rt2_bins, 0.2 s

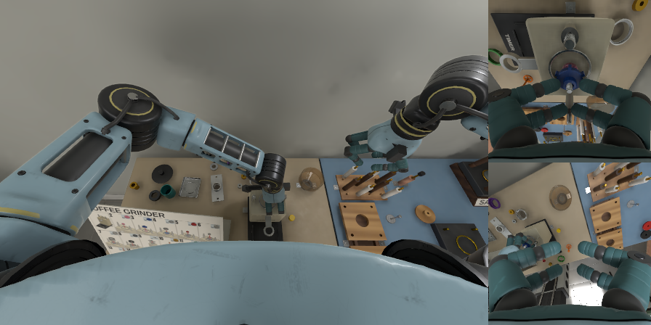R 330 -301 1126, 0 1 -100, -35 -94 -1, 19, tips 19 -18 109, 19 18 109, -19 18 109, -19 -18 109. L 300 -107 913, -1 -18 -98, 100 -1 -1, 21, tips 19 19 110, 19 -19 110, -19 -10 105, -19 10 105. Base. Head 0 62. Camera 117 -3 1523, 47 0 -88, 0 -100 0

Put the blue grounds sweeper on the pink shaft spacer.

0 128 128 128 128 128 128 210 128 128 128 128 128 128 128 128 128 128 128 128 128 129 123 128 128 128 240 128 128 128 128 128 128 128 128 128 128 128 128 128 128 128 128 128
